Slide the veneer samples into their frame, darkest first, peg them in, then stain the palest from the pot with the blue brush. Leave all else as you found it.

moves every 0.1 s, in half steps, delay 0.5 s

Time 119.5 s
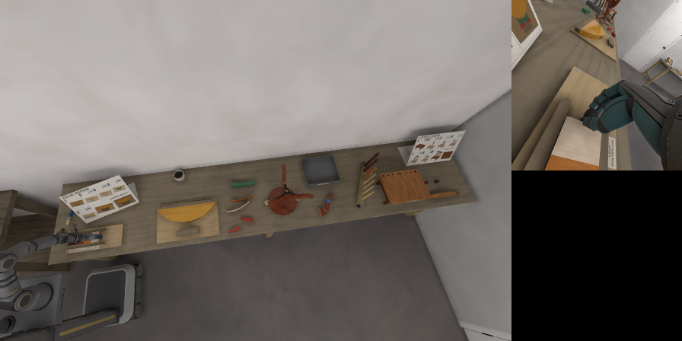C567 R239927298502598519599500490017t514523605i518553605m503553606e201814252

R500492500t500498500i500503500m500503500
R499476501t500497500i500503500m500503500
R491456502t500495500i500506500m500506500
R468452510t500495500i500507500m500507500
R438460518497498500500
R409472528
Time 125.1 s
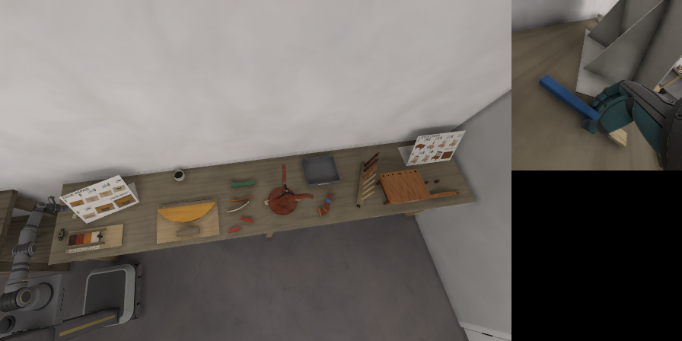C567 R178938350500598519600500499027t513521605i517560605m503560605e176867269

Rt500500499i500495500m500500499
Rt500507498i500498499m500498499
Rt501513496i500496498m500497498
Rt501517494i500494497m500495498
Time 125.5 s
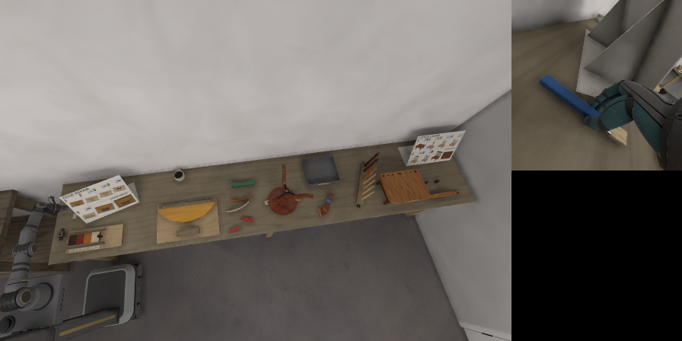C567 R178938350500598519600500499017t513526605i518555605m504555605e176867269

R500496500t501515495
R496476498i499492497
R490454495503500500500
R478444482508496500500
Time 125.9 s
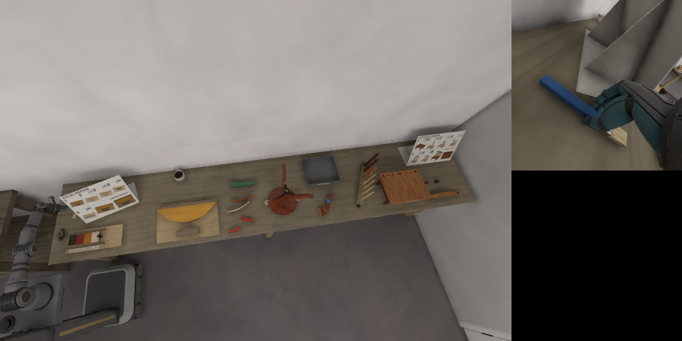C567 R178938350500598519600500499015t513526605i518553605m504554605e176867269

R468446464515492502500e492370488
R467452454521484503500
R474454451525478501500
R486458451527470503500
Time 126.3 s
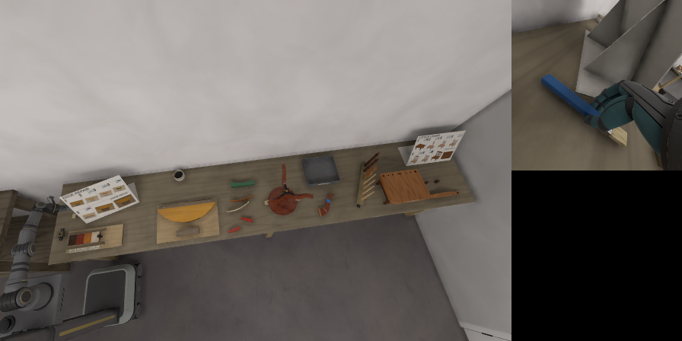C567 R177936350500598519600500499013t513528604i518554605m503554605e176866269

R491462454525466504500
R497466457524464505500
R499468460521466505500
R502468463522466507500
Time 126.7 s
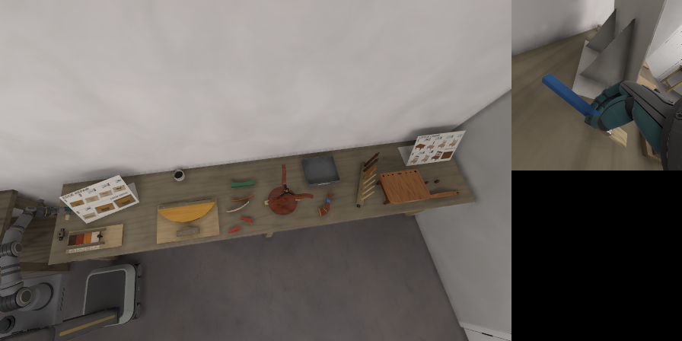C567 R171926344497595530600501506013t513528604i517554605m503554605e176844267

R505468466521464508500
R507470466521464511500
R513470467521464511500
R520472466519464512500
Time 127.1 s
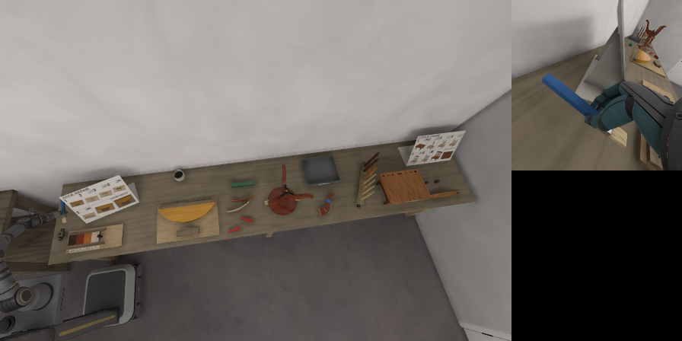C567 R169919337487589544596501528013t513528604i517554605m503554605e175825258

R526472466519462512500
R534472466519462515500
R543470467518462516500
R558472466516462518500
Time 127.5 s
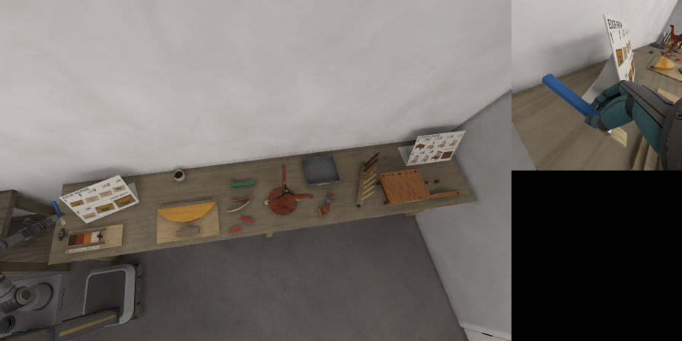C567 R169913331471581551587500549013t513528604i517554605m503554605e175814249

R571472465516462518500
R577476466513464518500
R577482469509470516500
R558490478507478510500
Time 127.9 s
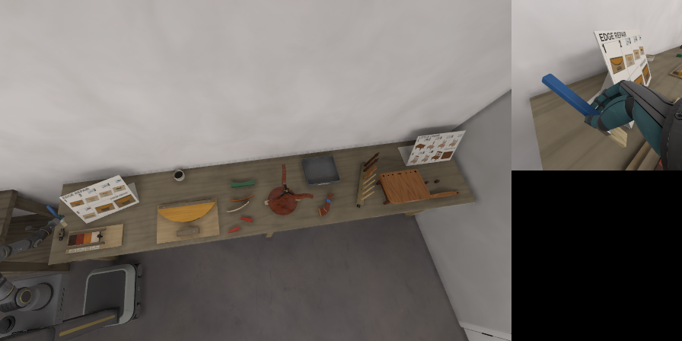C567 R174907324453571552574500568013t513528604i517554605m503554605e184808244

R532496490
R509498498501496501500
hold
hold
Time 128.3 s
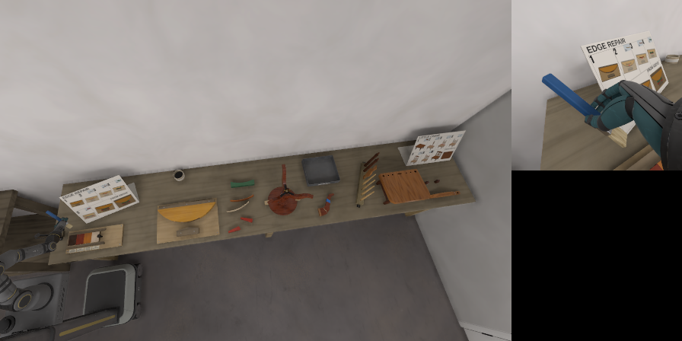C567 R186902318434561545557500582013t513528604i517554605m503554605e200805241

hold
B500498500
B501493500
R501500501 B502487500
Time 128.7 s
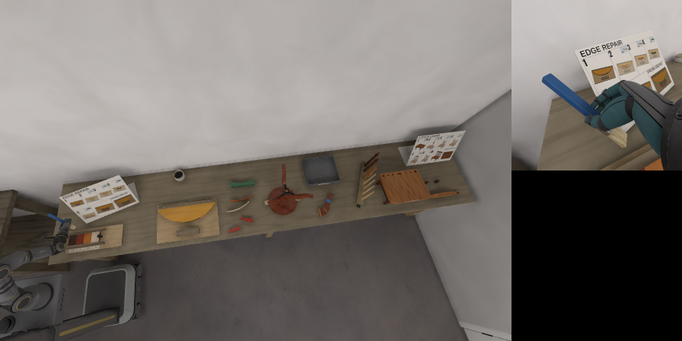C567 R192901315429557542551500586013t513528604i517554605m503554605e206806241

B503480500
B503474500
B504467499
B505461499
B506455499
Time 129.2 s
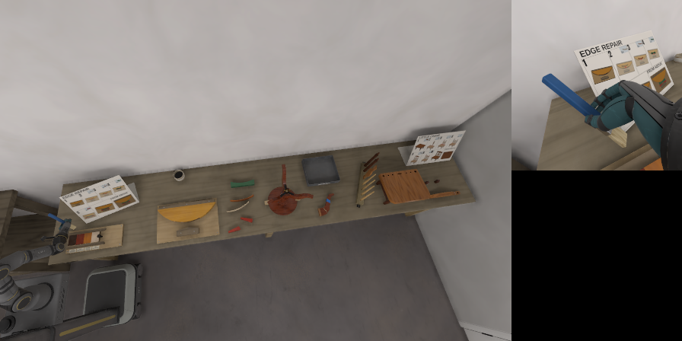C567 R192901315430557542551500586013t513528604i517554605m503554605e207805241

B507450500
B508445499
B508441499
B508437499
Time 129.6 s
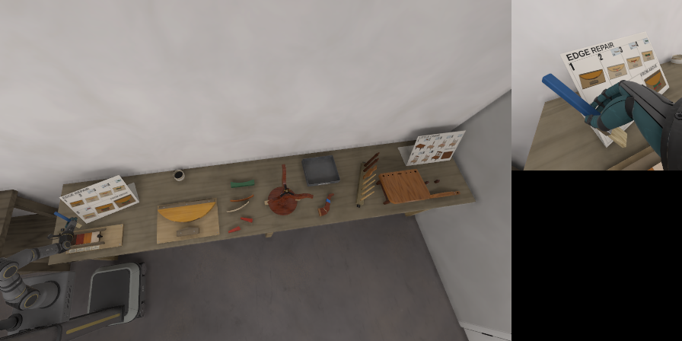C567 R203901319430557542551500586013t513528604i517554605m503554605e217806244

B509434499
B510431499
B510429499
Rt500513496i500492498m500494498 B510427499
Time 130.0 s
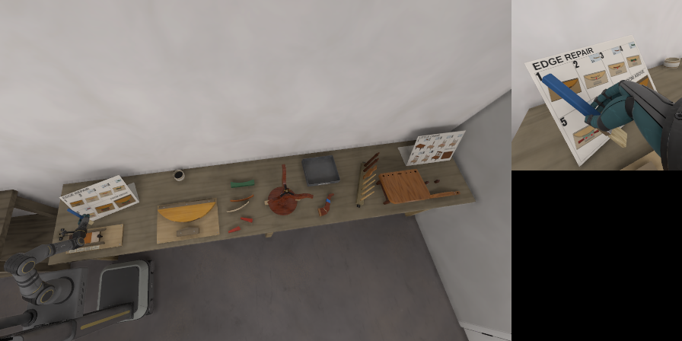C567 R226901326430557542551500586013t513528604i517554605m503554605e243806252

B509425499
B510425499
B510425499
B510427499
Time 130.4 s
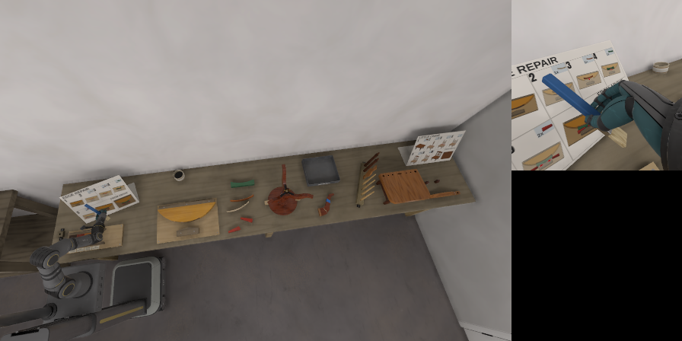C567 R250901333430557542551500586013t513528604i517554605m503554605e264806259

B509428499
B509430499
B509432499
B509436499
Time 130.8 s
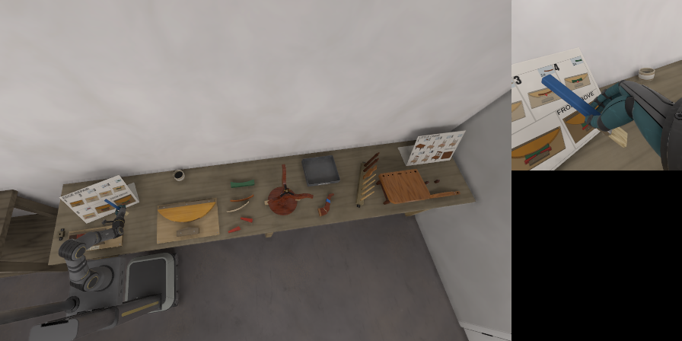C567 R281901342430557542552500586013t513528604i517554605m503554605e294806268

B508439499
B508444499
B507448500
B506454500
